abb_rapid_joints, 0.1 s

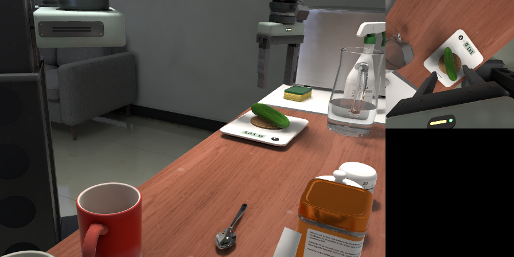R joints 40 56 0 -90 36, 488 -371 930, -1 0 -100, -97 -23 1, 75. Torso joints 686. Camera 11 -1204 1141, 28 90 -34, 96 -29 3
MoveAbsJ [40.2,55.9,0.0,-90.4,36.4], vmax, fine, tool0;
g_MoveTo 75.3;
Set_torso [686.3];

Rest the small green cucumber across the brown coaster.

Set_torso [688.7];
